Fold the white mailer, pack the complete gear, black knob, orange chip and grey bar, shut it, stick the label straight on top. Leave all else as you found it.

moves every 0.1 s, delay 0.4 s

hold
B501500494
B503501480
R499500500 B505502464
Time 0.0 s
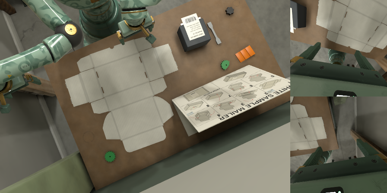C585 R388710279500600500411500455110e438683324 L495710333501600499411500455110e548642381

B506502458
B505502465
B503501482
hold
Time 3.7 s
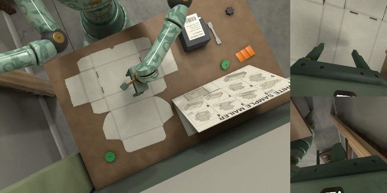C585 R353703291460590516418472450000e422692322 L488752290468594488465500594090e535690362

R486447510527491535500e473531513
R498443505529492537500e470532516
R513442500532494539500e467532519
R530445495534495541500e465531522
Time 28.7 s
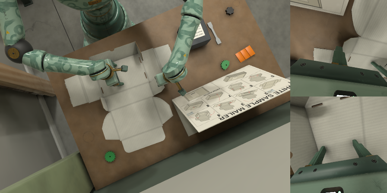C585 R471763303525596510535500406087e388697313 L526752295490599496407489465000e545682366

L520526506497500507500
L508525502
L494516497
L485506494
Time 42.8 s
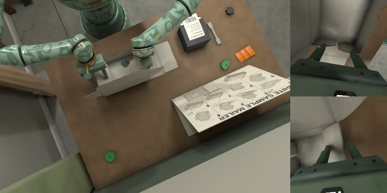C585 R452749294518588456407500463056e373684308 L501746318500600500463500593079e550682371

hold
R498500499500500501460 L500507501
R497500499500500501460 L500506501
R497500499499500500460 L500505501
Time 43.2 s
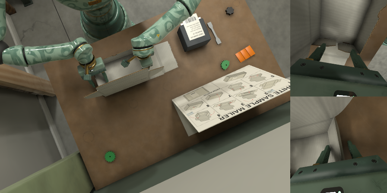C585 R450757292520585451407500463056e371689310 L501746318500600500463500593079e550682371

R498501498499500500483 L500506501
R501502500
R503504501
R502507502
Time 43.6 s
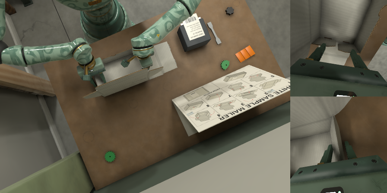C585 R450757291520585451407500462026e370689310 L501745318500600500463500593080e550682371

R502511502
R502516502 L500505500500500501500
R503518502
R503517503 L500506500
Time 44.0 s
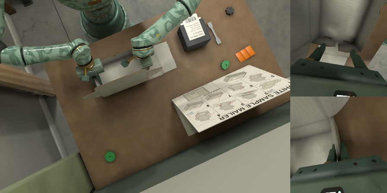C585 R448757291520584450407500463012e370689310 L501746318501600500463500593080e550682371

R504517503
R504516502
L500505500
L499503499
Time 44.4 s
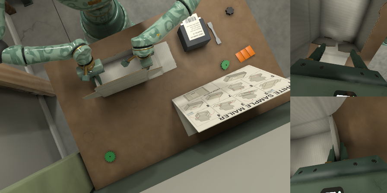C585 R448759290519584449407499463011e370691311 L501746318500600500463500593080e550682371

L499499498
L504492497
R504514501 L512487497
L519494501
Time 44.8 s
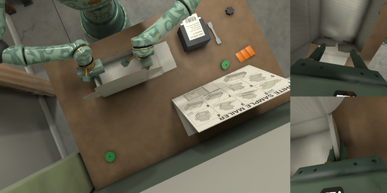C585 R448760291519585451407499463011e370691311 L501746318500600500463500593080e550682371

L522506505
R504512501499500499500 L515519504
R504510501 L501526499
R503506501 L482520492
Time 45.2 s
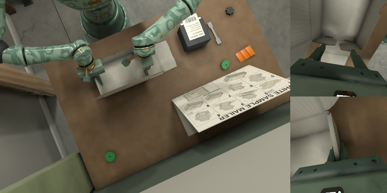C585 R449760291519585451407499463011e371691311 L503742318500600500463500593080e551680371

R502503501 L471510488
R501502500e502500500
L499499500
R502502500 L519496507
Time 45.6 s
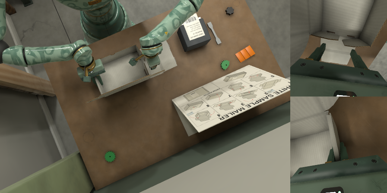C585 R449760291519586452407500462011e371691310 L508749319500600500463500593080e553683375

L530494511
L523495509
hold
hold
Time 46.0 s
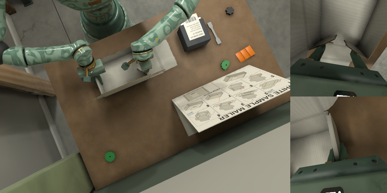C585 R449760291519586452407500462010e371690310 L501751316500600500463500593080e548685371

hold
hold
hold
R501506499498499499500 L500500500500500500460
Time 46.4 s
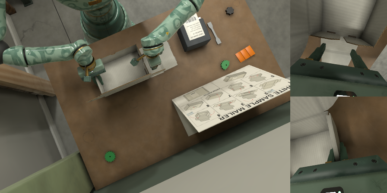C585 R450760291519586452407500462010e371690310 L510749320500600500463500593080e554683376

R501510498498497499500 L500501500500500500460
R501512498 L500501500500500500460
R501514498 L500501499500500500460
hold
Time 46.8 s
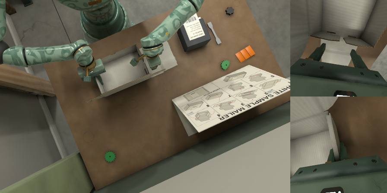C585 R450760291519586452407500462010e371690310 L510749320500600500463500593080e554683376

R500514499
hold
hold
hold
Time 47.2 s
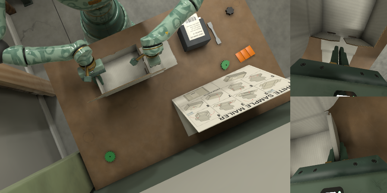C585 R450760291520586452408500460010e371690310 L509749320500600500463500593000e554683376

hold
hold
hold
hold
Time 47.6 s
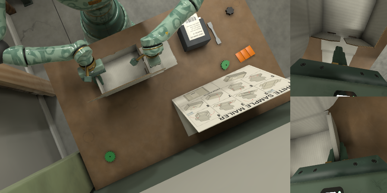C585 R450760291520586453408500460010e371690310 L509749320500600500463500593000e554683376

R501513498498499499500
hold
hold
hold
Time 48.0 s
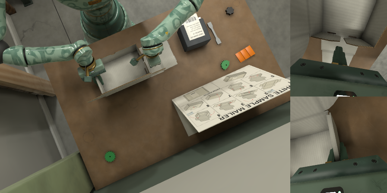C585 R450760291520586453408500460010e371690310 L509749320500600500463500593000e554683376

hold
hold
hold
hold
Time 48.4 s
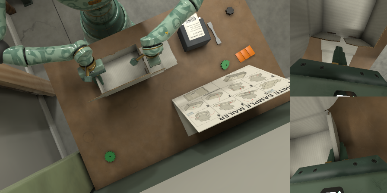C585 R450760291520586453408499460010e371690310 L509749320500600500463500593000e554683376

hold
R501511498
R501508498
R501505498
R500501497 L500500498500497500500
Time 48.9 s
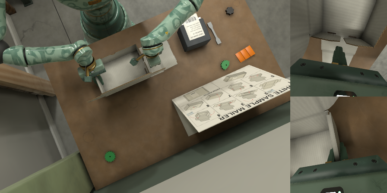C585 R450760291520586453408499460010e371690310 L509749320500600500463500593000e554683376

R494500490 L498499494500483502500
R488500482 L496499489500467504500
R483500479 L498500488500459504500
R482500478 L503502491500458502500
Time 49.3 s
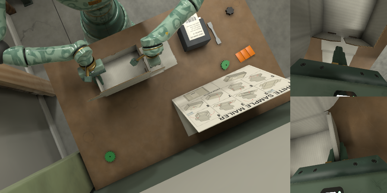C585 R450760291520586453408499460010e371690310 L510749320500600500463500593000e554683376

R483500478 L511504496500458499500
R483500479e487492501 L519506499500458496500
R483500479 L524508503501458494500
R484500480 L527510506502458493500
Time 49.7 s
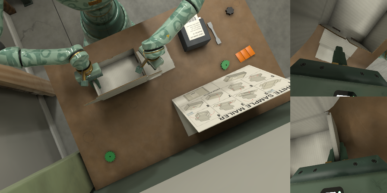C585 R446760286521586453409500460010e367688310 L509749316496600499429498571000e553683375

R490501487 L529512507502459492500
R496503495 L528514507502462492500
L518518505502473495500
L508521502501486497500
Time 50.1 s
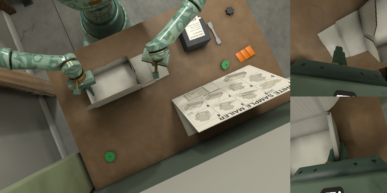C585 R439760277521585452409500459010e361685311 L516752315501600498401501516000e554681376

L501519500500495499500
L498514500500499500500
L498507500
hold
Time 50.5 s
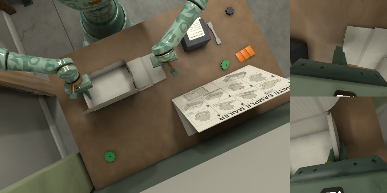C585 R436760274521586453409500460010e359684311 L527758318510599504407511464000e555681376

hold
L493503497
L488502495500500500500
L487501495500500501500
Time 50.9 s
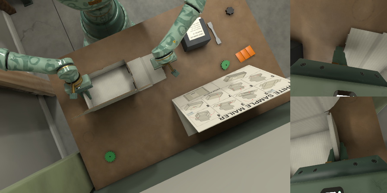C585 R436760274521585452408500460010e360684311 L527763318511599505409512460000e553684376

L492500497
L494498498
L495495498
L495492498499500502500
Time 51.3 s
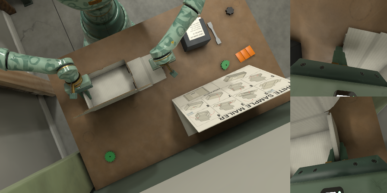C585 R436760274521586452409500460010e359684311 L525763317512599505410513459000e552684374

L495489499498500503500
L493485498497501508500
L491483496495501512500
L487481495494500515500
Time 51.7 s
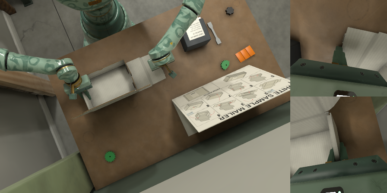C585 R435760273520586453408499460010e359684311 L524762317512599505410513459000e552684374

L483479494493500516500
L478480491493501517500
L477483491493501516500
L489489496493500515500
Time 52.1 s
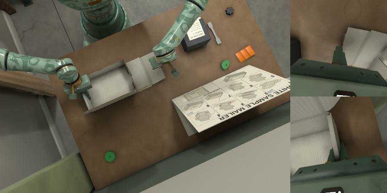C585 R435760273520586453408499460010e359684311 L523756316501600500409501459000e555682377

L508495504493500515500
L525508511494500514500
L531521514495500511500
L524530511497500506500
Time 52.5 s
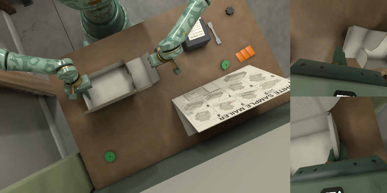C585 R435760273520586453408499460010e359684311 L516748313479597491411477460000e559682382

L513532505
L497522499
L486508494e495503491
L484495493499500501500e498497492
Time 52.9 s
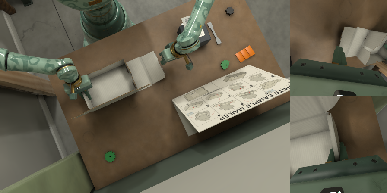C585 R436760274521586453409499459010e359684311 L526754318462591483417459463000e564686394

L485487493499500502500
L485487494498500505500
L480490492497500507500
L479492491498500505500
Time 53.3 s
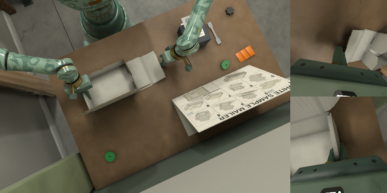C585 R436760274521586453409500459010e359684311 L524761317461591483417458463000e562690394

L478490490
L478486491502500495500
L477482491505500489500
L474476489507500484500
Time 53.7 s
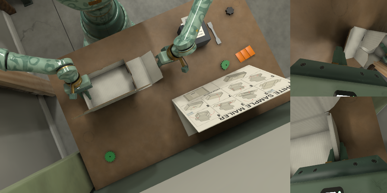C585 R436760274521586453409499459010e359684311 L517756314455587480421451464000e562689392

L474474489509500480500
L472473488510500479500
L472476488509501480500
L482485492505501486500
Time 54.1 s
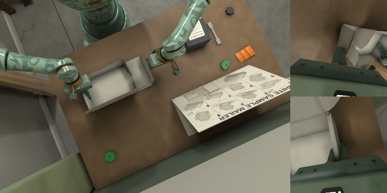C585 R436760274521586453409499459010e359684311 L508749310464592484416461462000e559686385

L494494497
hold
hold
L499500500
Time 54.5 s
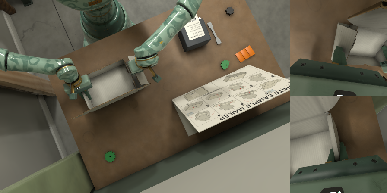C585 R436760274521586453409500459010e359684311 L497739305491600496409491460000e547675366

L496498500498499498540
L489491499491499491540
L482490497485499486540
L477499492483499487518
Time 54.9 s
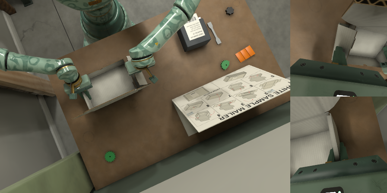C585 R436760274521586453409499459010e359684311 L497738304494600497409493460000e544673363

L478511487484500491500
L484520487485500493500
L492525490487500494500
L498528493488500495500
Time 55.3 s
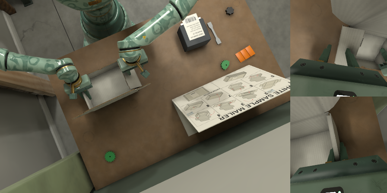C585 R436760274521585453409500459010e359684311 L491736303508598482409500459054e542669361

L501530494489500496500
L504530495492501496500
L507526497494501497500
L510517501
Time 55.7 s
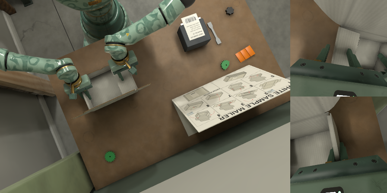C585 R436760274521585453409500459010e359684311 L486744298518591462409500458054e535674357

L509509504
hold
L502501501
L501500500
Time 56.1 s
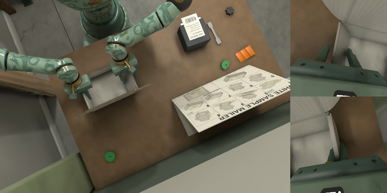C585 R436760274521585453409500459010e359684311 L487755297521585452409500459055e534683358

hold
L501500500500499500460
L502500501500499500460
L503500501500500499460
L505500501500500499486
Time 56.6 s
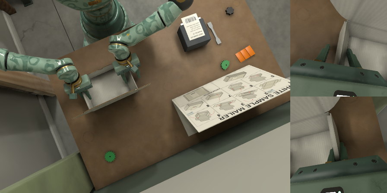C585 R436760274521585453409500459010e359684311 L489757297521585452409500459055e535684360

L503501501
L501503500
L501506500
L501508501
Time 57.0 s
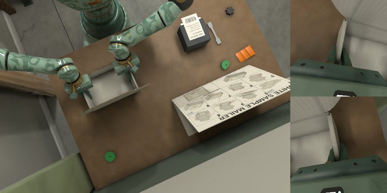C585 R437760274522585453409501459010e359684311 L489757298521585452409499459016e535684360

L501510501
L501514501e496504499
L501516501
L500517500
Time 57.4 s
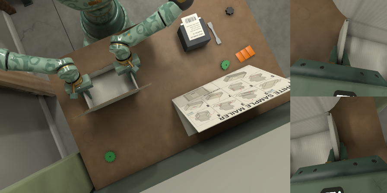C585 R436760274521585453409500459010e360684311 L490758298521585451409499459010e535685360

L500516500
L500515499
hold
L500514499
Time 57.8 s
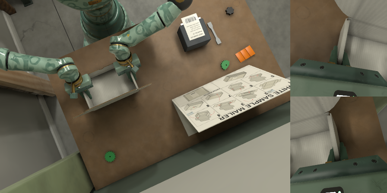C585 R436760274521585452409500460010e360684311 L490759298522585452409500458009e534685360

hold
hold
hold
hold
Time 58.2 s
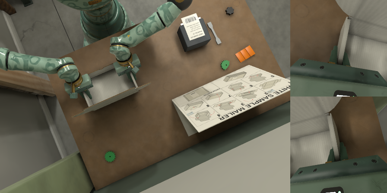C585 R436760274521585452409500460010e360685311 L489760298521586453409500458010e534685360

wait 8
L500513499
L500511499
L500508499
L500505498
L499502498
hold
hold
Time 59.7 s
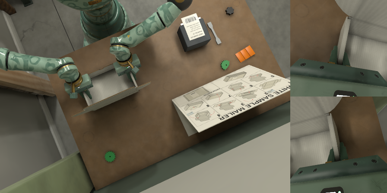C585 R436760274521585452408500460010e360685311 L489760298521586453409500458009e534685360

L500502499
hold
R500501499 L500501500499500499500
R500498499500499500500 L499498500
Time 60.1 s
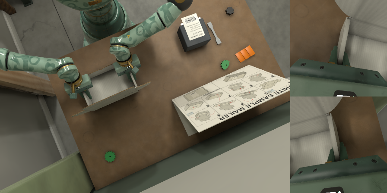C585 R436760274521585452408500460010e359684311 L489760298521586453409500458010e534685360

R501493502 L500494503500500500500
R503488510 L503489510
R506487522 L506487521
R509489535 L509490534
R511494543500501500500e508504499 L512494542500501500500
